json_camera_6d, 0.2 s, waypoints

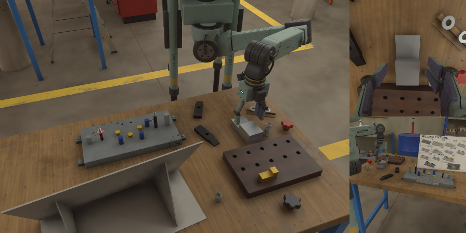R 258 2 1013, 3 76 65, 93 -26 27, 78. Base. Camera 731, -2 -76 -65
{"arm": {"position": [0.258, 0.002, 1.013], "rotation": [-0.370, -0.593, 0.715, 0.928, -0.259, 0.266], "gripper": 0.078}, "base": [0.000, 0.000, 0.000]}

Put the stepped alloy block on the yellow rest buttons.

{"arm": {"position": [0.258, 0.020, 1.028], "rotation": [-0.371, -0.594, 0.714, 0.928, -0.259, 0.267], "gripper": 0.078}, "base": [0.000, 0.000, 0.000]}
